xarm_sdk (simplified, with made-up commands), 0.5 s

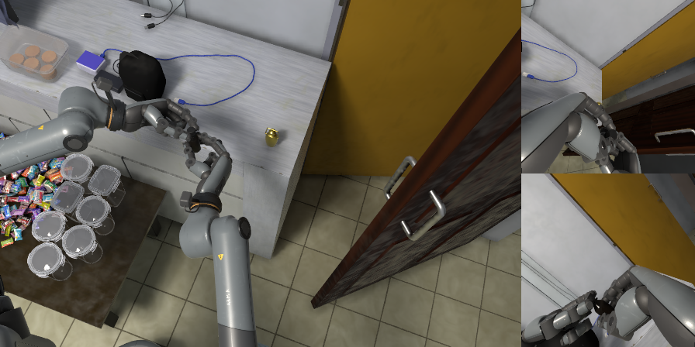R 512 393 1024, -17 97 -15, 99 17 -2, 14, tips 16 28 123, 25 59 125, 6 58 125, -14 43 56. L 504 407 1056, 55 -82 -14, -70 -54 46, 1, tips 14 -35 123, 25 -59 124, 6 -45 64, -14 -43 56. Camera 393 -96 1904, 22 37 -90, 90 -43 4
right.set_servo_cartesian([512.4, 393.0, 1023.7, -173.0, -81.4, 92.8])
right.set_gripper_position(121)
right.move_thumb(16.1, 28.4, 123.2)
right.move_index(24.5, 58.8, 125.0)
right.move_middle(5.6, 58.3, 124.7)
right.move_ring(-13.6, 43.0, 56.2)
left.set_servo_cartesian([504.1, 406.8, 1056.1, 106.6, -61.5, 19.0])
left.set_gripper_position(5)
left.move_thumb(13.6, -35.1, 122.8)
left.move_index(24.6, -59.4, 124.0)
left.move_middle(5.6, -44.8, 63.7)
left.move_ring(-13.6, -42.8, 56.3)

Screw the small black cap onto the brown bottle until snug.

right.set_servo_cartesian([512.1, 392.7, 1024.4, -172.6, -81.5, 92.3])
right.set_gripper_position(1)
right.move_thumb(27.0, 77.4, 95.2)
right.move_index(22.5, 28.8, 109.0)
right.move_middle(5.6, 33.0, 109.6)
right.move_ring(-13.4, 42.6, 56.6)
left.set_servo_cartesian([505.3, 407.3, 1055.1, 105.3, -60.4, 17.0])
left.set_gripper_position(0)
left.move_thumb(23.7, -71.4, 104.1)
left.move_index(21.7, -24.7, 103.1)
left.move_middle(5.6, -44.9, 63.8)
left.move_ring(-13.5, -42.8, 56.2)
